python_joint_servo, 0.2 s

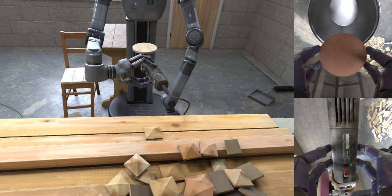R joints 31 13 -13 75 104 -97 104, 639 3 970, -26 96 -11, 1 -11 -99, 58, tips 22 -36 175, 22 42 175, -22 42 175, -22 -36 175. L joints 43 17 -114 45 -147 46 -139, 483 247 397, 29 37 -88, -78 63 0, 113, tips 22 67 176, 22 -66 176, -22 -65 176, -22 65 176. Torso joints 666. Camera 1504 -103 1420, -82 9 -57, 8 100 4
right.servo_j([0.546, 0.225, -0.229, 1.310, 1.808, -1.697, 1.808])
right.gripper.move(0.058)
right.move_thumb(0.022, -0.036, 0.175)
right.move_index(0.022, 0.042, 0.175)
right.move_middle(-0.022, 0.042, 0.175)
right.move_ring(-0.022, -0.036, 0.175)
left.servo_j([0.744, 0.293, -1.995, 0.789, -2.571, 0.808, -2.435])
left.gripper.move(0.113)
left.move_thumb(0.022, 0.067, 0.176)
left.move_index(0.022, -0.066, 0.176)
left.move_middle(-0.022, -0.065, 0.176)
left.move_ring(-0.022, 0.065, 0.176)
torso.move(0.666)

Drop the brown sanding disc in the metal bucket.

right.servo_j([0.612, 0.238, -0.254, 1.263, 1.785, -1.744, 1.767])
right.gripper.move(0.043)
right.move_thumb(0.022, -0.014, 0.167)
right.move_index(0.022, 0.001, 0.162)
right.move_middle(-0.022, 0.001, 0.162)
right.move_ring(-0.022, -0.001, 0.162)
left.servo_j([0.744, 0.293, -1.996, 0.790, -2.572, 0.809, -2.431])
left.move_thumb(0.022, 0.068, 0.176)
left.move_index(0.022, -0.066, 0.177)
left.move_middle(-0.022, -0.065, 0.177)
left.move_ring(-0.022, 0.065, 0.177)
